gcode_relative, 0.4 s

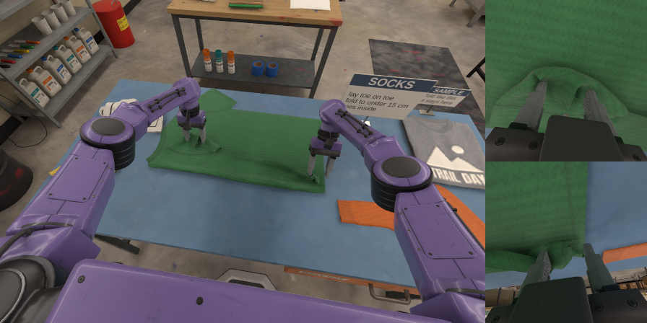R 538 -203 878, -57 0 -82, 0 -100 0, 50. L 630 279 875, -14 0 -99, 0 -100 0, 55. Base. Head 9 57. Camera 120 11 1542, 54 8 -84, 15 -99 0

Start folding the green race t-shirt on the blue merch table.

T1 G91 G1 X23.6 Y-0.5 Z25.9 A0.3 B-10.5 C0.0 S50.0
T2 G91 G1 X21.0 Y1.0 Z28.7 A0.0 B-9.3 C-0.1 S54.7
